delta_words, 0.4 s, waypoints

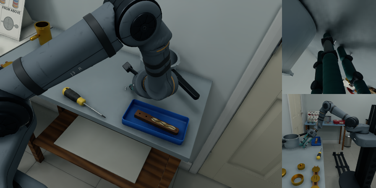R 40 567 654, -19 64 74, 15 77 -62, 36. Base. Camera 592, 7 69 72, 99 -10 0

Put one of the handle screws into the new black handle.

R up 1 away 1 tipaway 0 close 29
